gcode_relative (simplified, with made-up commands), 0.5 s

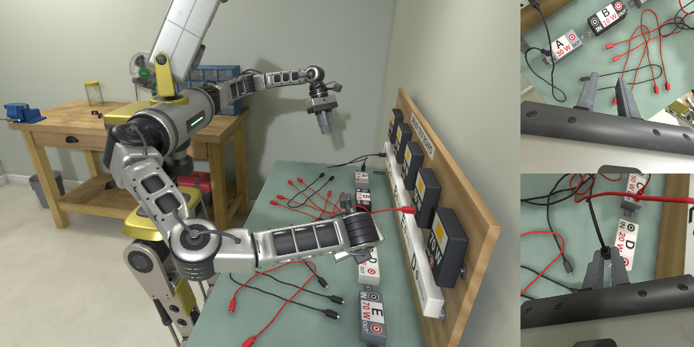R 547 -138 964, 2 69 -73, 86 36 36, 12. L 452 390 1083, 31 -31 -90, -72 -70 0, 27. Base. Camera 491 -785 1474, -22 87 -44, 97 24 -3

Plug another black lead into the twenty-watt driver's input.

T1 G91 G1 X4.8 Y15.0 Z15.3 A17.4 B4.5 C-9.5 S0.0
